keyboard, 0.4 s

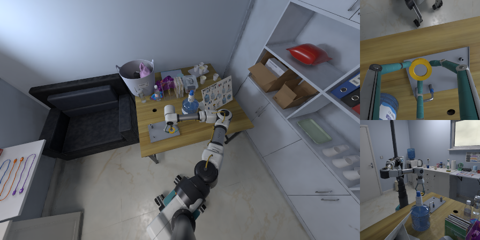R -76 983 511, -1 100 0, -90 0 43, 53, tips 0 -31 199, 29 17 199, -28 17 199. Base. Head -43 57. Camera 1124, 0 84 54, 100 0 0

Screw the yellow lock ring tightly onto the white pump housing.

> d42 r73 w68 q31 x15
